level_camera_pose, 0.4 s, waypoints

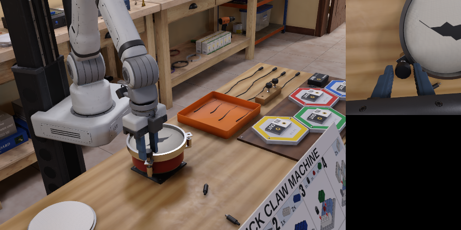R -93 549 810, 0 100 0, 66 0 76, 32. Base. Camera 673, -3 48 88, 100 5 0
R477637453500600500566500576032 B500500500

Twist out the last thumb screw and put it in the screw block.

R477637453500600500574500567000 B500500499
